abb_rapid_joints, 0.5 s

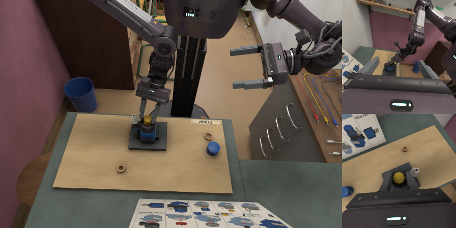R joints 113 28 -126 124 -69 -31 18, 481 -152 149, 57 -15 -81, -25 -97 0, 39. L joints 47 60 -25 113 -62 40 -112, 447 97 393, -1 -96 -29, -99 -2 10, 110. Torso joints 804. Base. Camera 910 -61 783, -59 -1 -81, -10 99 6
T_ROB_R: MoveAbsJ [113.1,28.0,-126.3,123.9,-68.7,-30.8,17.7], vmax, fine, tool0;
T_ROB_R: g_MoveTo 38.9;
T_ROB_L: MoveAbsJ [46.8,60.2,-24.7,113.2,-62.3,40.4,-111.7], vmax, fine, tool0;
T_ROB_L: g_MoveTo 110.0;
Set_torso [804.0];
Set_base [0.0,0.0,0.0];

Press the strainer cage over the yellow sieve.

T_ROB_R: MoveAbsJ [116.3,29.2,-124.7,126.2,-67.9,-29.5,13.6], vmax, fine, tool0;
T_ROB_R: g_MoveTo 67.9;
T_ROB_L: MoveAbsJ [46.7,60.3,-24.7,113.2,-62.2,40.4,-111.7], vmax, fine, tool0;
